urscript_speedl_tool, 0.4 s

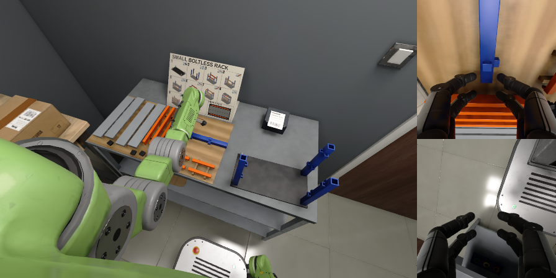R 250 1108 -30, 19 98 -8, -98 19 2, 40, tips 18 -28 147, 18 28 147, -18 28 147, -18 -28 147. L -124 758 587, -25 97 8, -34 -1 -94, 36, tips 18 26 147, 18 -26 146, -18 -26 146, -18 26 147. Base. Head 20 55. Camera 1624, 0 82 57, 100 0 0

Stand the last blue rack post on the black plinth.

speedl(in_tool([0.000, 0.000, 0.000, 0.00, 0.00, 0.00]), a=5) # right
rq_move(175) # right
set_thumb([0.000, 0.000, 0.000]) # right
set_index([0.000, 0.000, 0.000]) # right
set_middle([0.000, 0.000, 0.000]) # right
set_ring([0.000, 0.000, 0.000]) # right
speedl(in_tool([0.000, 0.000, 0.040, 0.00, 0.00, 0.00]), a=5) # left
rq_move(183) # left
set_thumb([0.000, 0.000, 0.000]) # left
set_index([0.000, 0.000, 0.000]) # left
set_middle([0.000, 0.000, 0.000]) # left
set_ring([0.000, 0.000, 0.000]) # left
set_base([0.000, 0.000, 0.000])
set_head([0.00, 0.00])
